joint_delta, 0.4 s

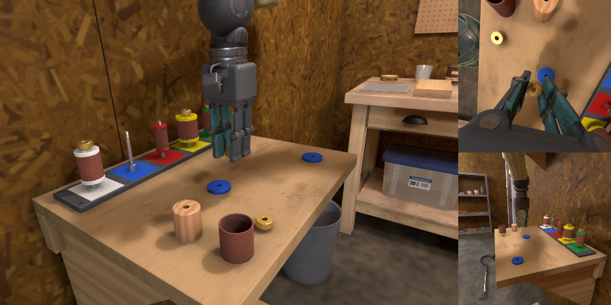R joints 134 42 35 106 -62 -63 -21, 729 -286 973, 0 1 -100, 89 -46 0, 25. Torso joints 603. Base. Camera 631 208 1165, 19 -91 -37, -98 -19 -4

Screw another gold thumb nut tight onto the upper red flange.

R451502545365508436232492 B500500500
